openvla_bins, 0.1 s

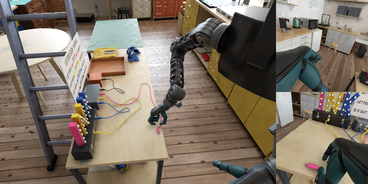R 114 194 961, 3 94 35, -100 3 2, 11, tips 18 28 106, 18 65 107, 6 44 74, -10 40 66. L 174 223 415, -51 27 82, 67 -47 58, 96, tips 15 12 123, 21 -106 124, 4 -106 125, -13 -107 122. Base. Camera 812, -3 -75 -66

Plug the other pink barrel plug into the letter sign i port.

128 135 128 128 128 128 30 128 128 128 128 128 128 128 128 128 128 128 128 128 128 128 128 128 128 255 128 128 128 128 128 128 128 128 128 128 128 128 128 128 128
